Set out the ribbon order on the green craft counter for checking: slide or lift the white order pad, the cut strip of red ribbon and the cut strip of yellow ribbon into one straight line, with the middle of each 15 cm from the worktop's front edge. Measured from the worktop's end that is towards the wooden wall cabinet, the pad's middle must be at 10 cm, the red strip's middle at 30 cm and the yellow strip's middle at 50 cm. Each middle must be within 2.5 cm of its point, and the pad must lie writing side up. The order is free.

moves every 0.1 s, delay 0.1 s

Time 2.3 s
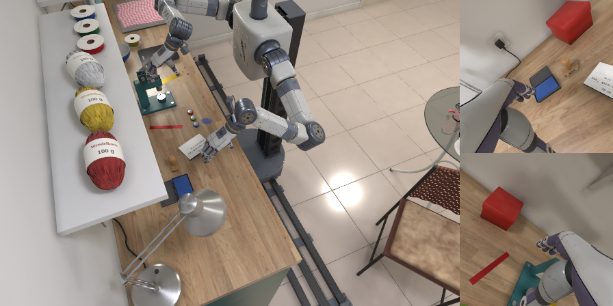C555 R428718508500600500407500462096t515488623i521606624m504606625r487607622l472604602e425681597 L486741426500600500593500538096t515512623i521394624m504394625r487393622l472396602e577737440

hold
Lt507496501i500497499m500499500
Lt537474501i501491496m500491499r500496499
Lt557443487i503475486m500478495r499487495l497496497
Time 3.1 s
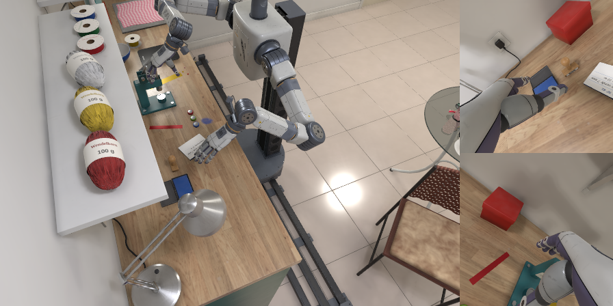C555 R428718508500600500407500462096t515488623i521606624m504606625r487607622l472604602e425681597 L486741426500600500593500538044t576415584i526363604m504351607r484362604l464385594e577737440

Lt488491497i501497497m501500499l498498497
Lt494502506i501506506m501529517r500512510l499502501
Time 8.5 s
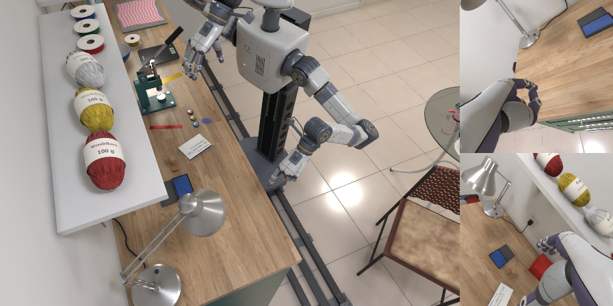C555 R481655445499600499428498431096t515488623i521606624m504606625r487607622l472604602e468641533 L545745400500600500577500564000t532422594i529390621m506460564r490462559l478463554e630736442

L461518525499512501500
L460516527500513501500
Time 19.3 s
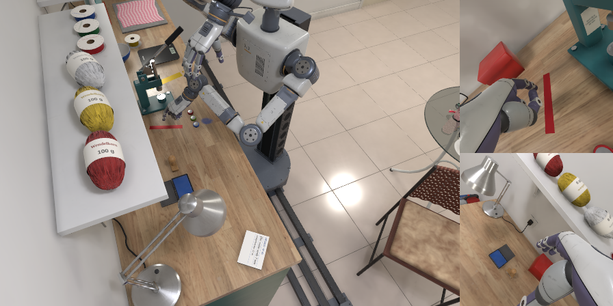C555 R481655445499600499428498431096t515488623i521606624m504606625r487607622l472604602e468641533 L436770496495600498593505537000t532422594i529390622m506460564r490462559l478463554e521754457

L502523499
L502529499
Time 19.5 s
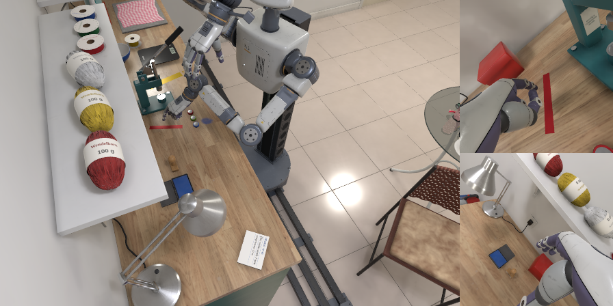C555 R481655445499600499428498431096t515488623i521606624m504606625r487607622l472604602e468641533 L436772496496600499593504537000t532422594i529390622m506460564r490462559l478463554e523756457

L501524499
L500520499
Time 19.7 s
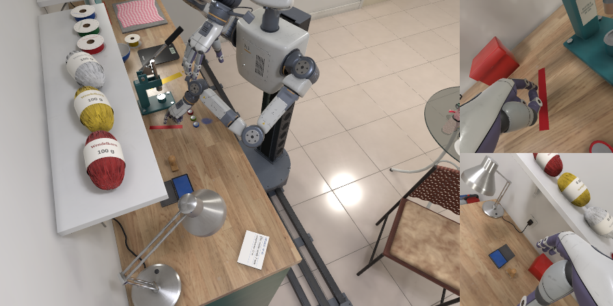C555 R481655445499600499428498431096t515488623i521606624m504606625r487607622l472604602e468641533 L437779495496600499593504537000t532422594i529390622m506460564r490462559l478463554e525758457

L500514500
L500508500
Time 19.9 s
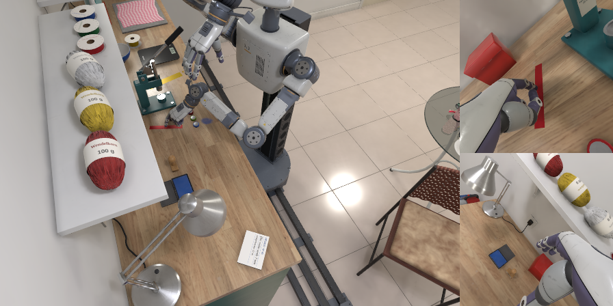C555 R481655445499600499428498431096t515488623i521606624m504606625r487607622l472604602e468641533 L437782495496600499593504537000t532422594i529390622m506460564r490462559l478463554e526760458

hold
hold
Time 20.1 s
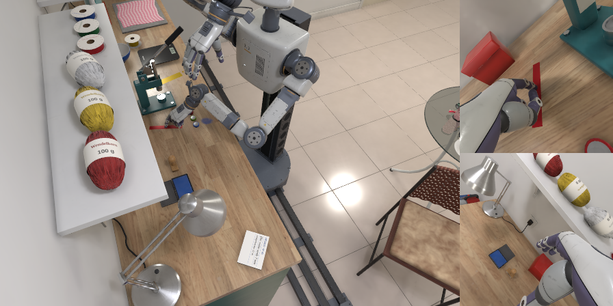C555 R481655445499600499428498431096t515488623i521606624m504606625r487607622l472604602e468641533 L437782495495600499593505537000t532422594i529389621m506460564r490462559l478463554e526760458

hold
L505502492500502499500i500501500
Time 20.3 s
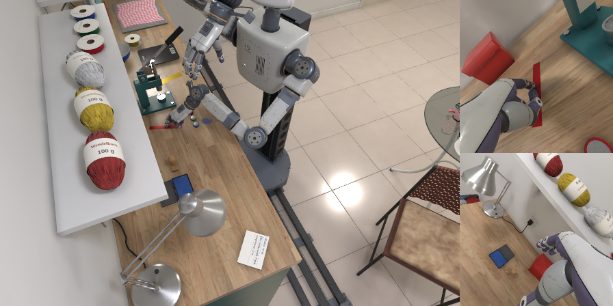C555 R481655445499600499428498431096t515488623i521606624m504606625r487607622l472604602e468641533 L437782495495600499593505537000t532422594i529389621m506460564r490462559l478463554e526760458

L512502483500504499500
L521502469500507498500e527497471
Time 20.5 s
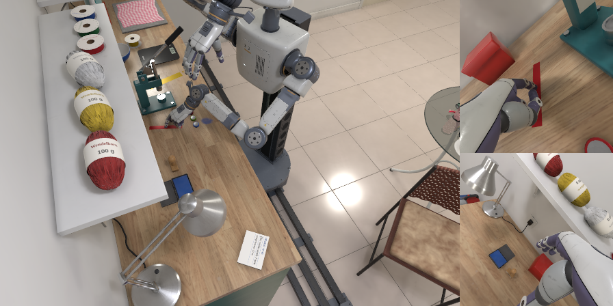C555 R481655445499600499428498431096t515488623i521606624m504606625r487607622l472604602e468641533 L438782494495600499594505535000t532422594i529388621m506460564r490462559l478463554e529760455

L527501460500510498500i499503501
L531501453500512499500i499504501
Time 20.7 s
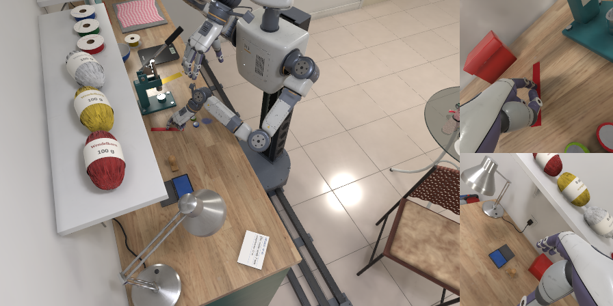C555 R481655445499600498428498431096t515488623i521606624m504606625r487607622l472604602e468641533 L444782485495600499596505528000t532422594i530388620m506460564r490462559l478463554e536759448

L533502452500512499500i499505502
L533502450500512499500
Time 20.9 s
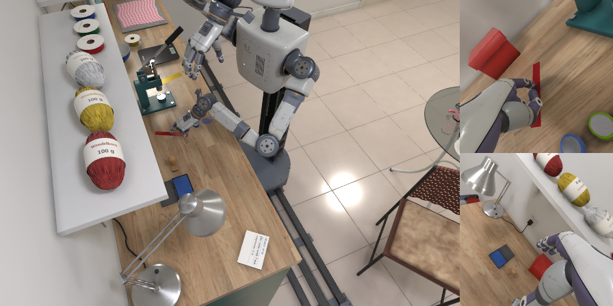C555 R481655445499600499428498431096t515488623i521606624m504606625r487607622l472604602e468641533 L448782478495600499598505522000t532422594i529388620m506460564r490462559l478463554e546758441

L533501450500512499500
L533502450500512498500i499505502e550480471
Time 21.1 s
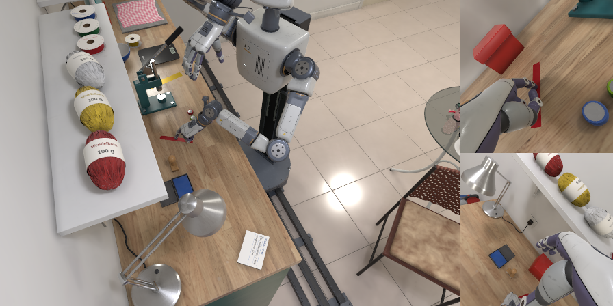C555 R481655445499600498428498431096t515488623i521606624m504606625r487607622l472604602e468641533 L454782469495600499599505513000t532422594i530389621m506460564r490462559l478463554e556756435

L533502450500513498500
L532502450500513499500i498505502
